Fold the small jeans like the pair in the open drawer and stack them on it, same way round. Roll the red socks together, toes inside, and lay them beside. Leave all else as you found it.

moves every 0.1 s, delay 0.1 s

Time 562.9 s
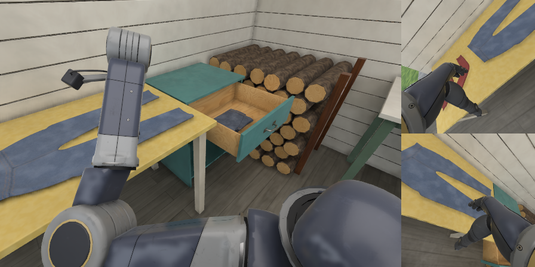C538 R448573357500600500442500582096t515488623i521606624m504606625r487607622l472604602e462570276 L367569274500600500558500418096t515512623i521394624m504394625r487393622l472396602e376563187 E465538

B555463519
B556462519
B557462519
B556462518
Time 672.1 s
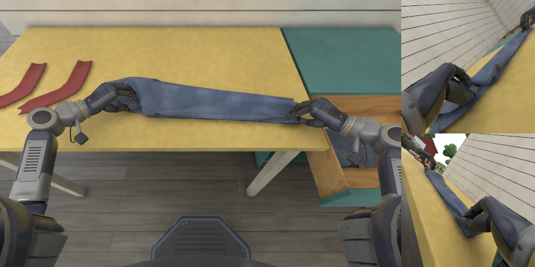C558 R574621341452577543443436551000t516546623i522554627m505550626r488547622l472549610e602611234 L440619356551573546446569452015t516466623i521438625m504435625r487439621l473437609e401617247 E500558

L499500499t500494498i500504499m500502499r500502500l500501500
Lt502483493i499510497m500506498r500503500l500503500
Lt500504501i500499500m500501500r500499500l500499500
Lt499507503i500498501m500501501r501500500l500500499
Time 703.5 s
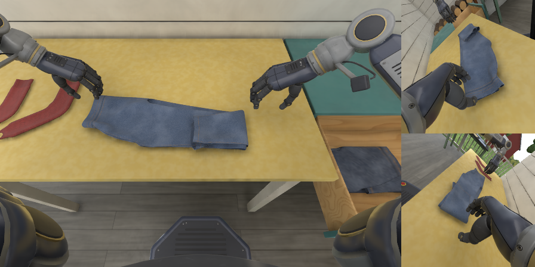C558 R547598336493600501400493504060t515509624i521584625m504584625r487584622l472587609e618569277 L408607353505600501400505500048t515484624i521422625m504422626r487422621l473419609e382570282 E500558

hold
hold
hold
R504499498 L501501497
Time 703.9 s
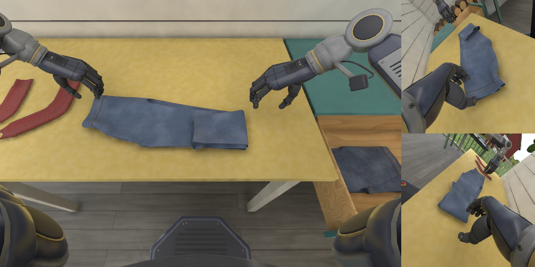C558 R547599336493600501400493504060t515509624i521584625m504584625r487584622l472587609e618569276 L408608353505600500400505500048t515484624i521422625m504422626r487422621l473419609e382570281 E500558

R507499499 L501503497
R511499500 L502506496
R515499500 L502507494500500501500
R519500499 L502509493
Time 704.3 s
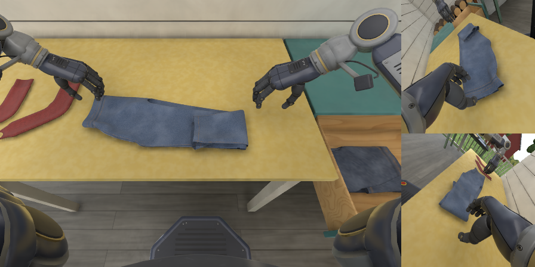C558 R550599336493600501400493504060t515509624i521584625m504584625r487584622l472587609e618570275 L409609352505600500400505500048t515484624i521422625m504422626r487422621l473419609e382571281 E500558

R522499499 L502510492
R523499499e503497494 L502511493
R522500499e504496492 L501511496500500501500
R522501499500500502500 L500511497
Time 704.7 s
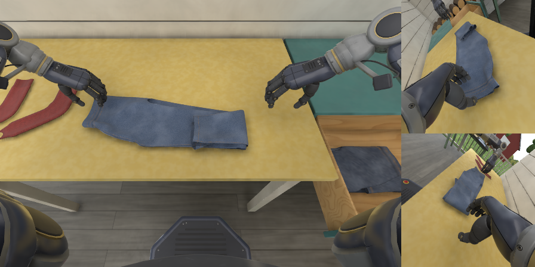C558 R559599336493600501400493504060t515509624i521584625m504584625r487584622l472587609e620570272 L410614349504600500400504500048t515484624i521422625m504422626r487422621l473419609e381574278 E500558

R522501499500500504500 L500510498
R523502499500500504500 L500510498
R522503499500500504500 L500509498
R518504499500500504500 L500508498
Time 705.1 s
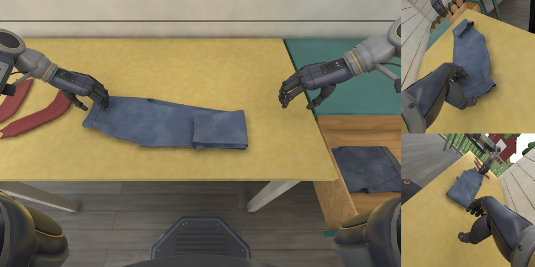C558 R570599336488599501401488504060t515509624i521584625m504584625r487584622l472587609e621573267 L410619349504600500400504500048t515484624i521422625m504422626r487422621l473419609e382577277 E500558

R514503499500500503500 L500507499
R510502499500500502500e501499497 L500505499
R508502499500500502500 L500503499
hold
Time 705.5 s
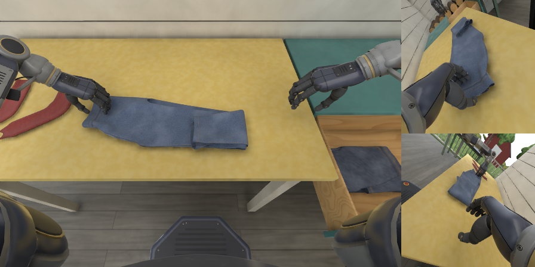C558 R575601336483599501401483504060t515509624i521584625m504584625r487584622l472587609e621574265 L410622348504600500400504500048t515484624i521422625m504422626r487422621l473419609e382578277 E500558

hold
hold
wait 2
L501499499
hold
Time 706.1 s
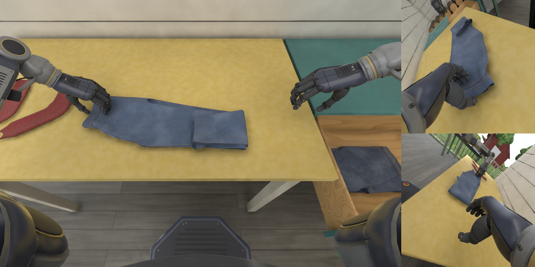C558 R576601336482598501402482504060t515509624i521584625m504584625r487584622l472587609e621574265 L410622348504600500400504500048t515484624i521422625m504422626r487422621l473419609e382579277 E500558

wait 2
L500500499
L500501499
L500502499
L500503499
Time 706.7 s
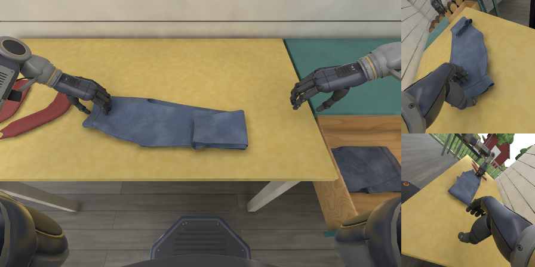C558 R576601336482598501402482504060t515509624i521584625m504584625r487584622l472587609e621574265 L410623348504600500400504500048t515485624i521422625m504422626r487422621l473419609e382579277 E500558

L500503499
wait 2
L500501499
Li500499500
L500502499
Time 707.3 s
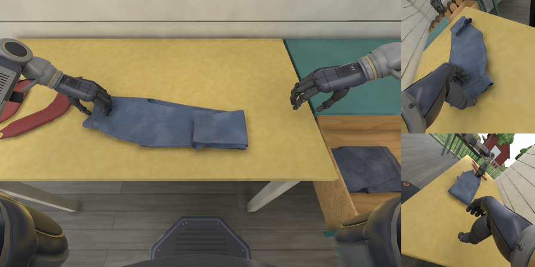C558 R576601336482598501402482504060t515509624i521584625m504584625r487584622l472587609e621574265 L410624348504600500400504500047t515485624i521422625m504422625r487422621l473419609e382579277 E500558

Lm500499500
hold
hold
Li500499501
hold
hold
Li500498500
L500502499
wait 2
L501503499t500495500i500503500m500501500r500506500l500506500
L502503499t501484498i500508499m500504500
L502502499t502471493i500516497m500508499l500505500
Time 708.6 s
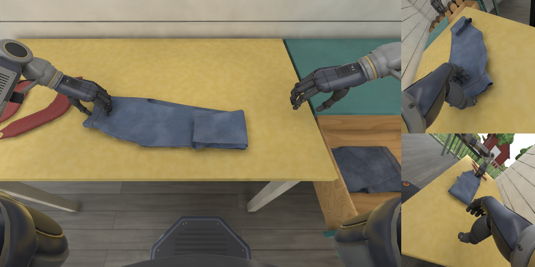C558 R576601336482598501402482504060t515509624i521584625m504584625r487584622l472587609e621574265 L410624349504600500400504500044t515482624i521424625m504423625r487424622l473423609e382580277 E500558

L502502499t504461485i499523494m500512497r500504500l500504500
L501502499t503469487i499521494m500512497r500505500l500505500
L501502499t501488496i500512497m500509499r500507500l500507500
L501502499t500496499i500509498m500504500
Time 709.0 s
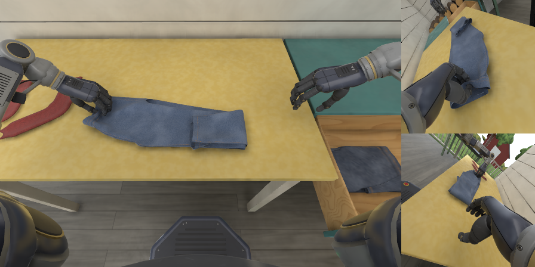C558 R576601336482598501402482504060t515509624i521584625m504584625r487584622l472587609e621574265 L411624348504600500400504500002t517452616i520437623m504433623r487430621l473428609e382580277 E500558

L501502499t499507504i500503500m500500501r500501500l500501500
L502503499t498517507i500497502m500498502
L502503499t498520507i500495502m500497502r500498500l500498500
L502503499t499509504i500495502r500504500l500504500
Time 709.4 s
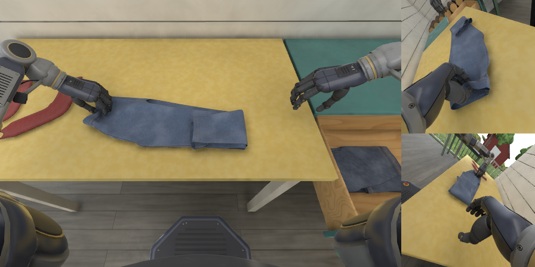C558 R576601336482598501402482504060t515509624i521584625m504584625r487584622l472587609e621574265 L412624349504600500400504500007t516459620i521439624m504435623r487433622l473431609e383580277 E500558

L502503500t500498500i500498501m500499501r500505500l500505500
L502503500t501489497i500503499m500502500r500505500
L503503499t502480492i500508497m500505499r500503500l500503500
L503503499t503471486i500514495m500508498
